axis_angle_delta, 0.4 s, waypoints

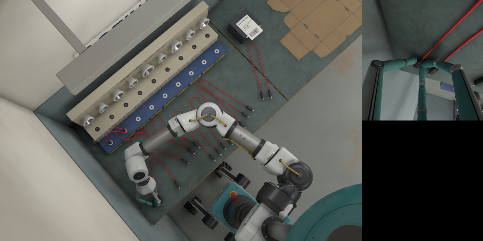R 409 232 12, -46 26 -85, -50 -87 0, 9, tips 0 -21 200, 3 3 200, -7 2 201. Base. Camera 381 68 1525, 12 -13 -98, -76 -64 0

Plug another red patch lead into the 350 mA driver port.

position: 0.8 -1.0 2.1; rotation: -0.46 -0.80 0.39 6.5; gripper: 6.0; thumb: 0.0 3.8 -1.8; index: -4.5 -2.7 -3.2; middle: 4.9 -2.8 -3.5
